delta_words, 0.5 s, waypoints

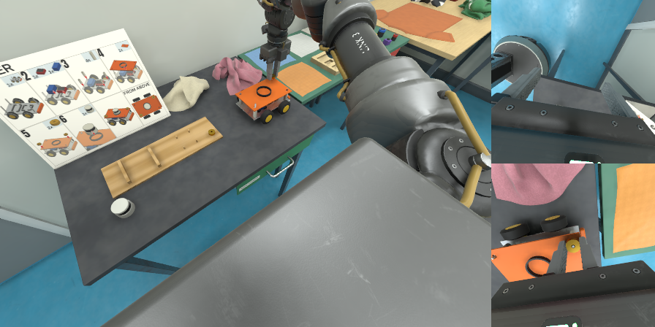R 108 452 712, 0 100 0, 78 -1 62, 23. L -558 363 21, 0 100 0, -65 0 76, 110. Base. Head -36 58. Camera 1325, 0 84 54, 100 0 0

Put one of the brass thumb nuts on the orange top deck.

R left 1 down 3 cw 33 close 23 L away 1 B500500500
